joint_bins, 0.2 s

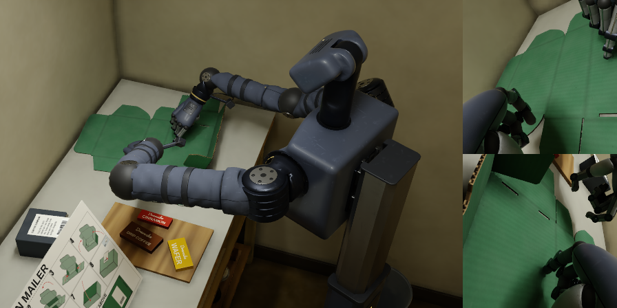R joints 52 12 -32 40 71 -74 -103, 662 -137 15, 28 5 -96, -16 99 0, 54, tips 9 0 125, 12 96 125, 6 44 73, -10 41 64, -22 39 58. L joints 81 28 -114 83 37 -33 70, 630 81 43, 11 -4 -99, -91 39 -12, 33, tips 15 -14 109, 15 -80 109, 6 -44 75, -10 -40 66, -21 -39 60. Torso joints 780. Base. Camera -499 1075 1486, 45 -58 -68, -76 -64 4

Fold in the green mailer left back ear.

128 128 128 128 128 128 128 156 128 128 128 128 128 128 128 128 128 128 128 128 128 128 128 127 128 128 128 127 128 128 88 128 128 128 128 128 128 128 128 128 128 128 128 128 128 128 128 128 128 128
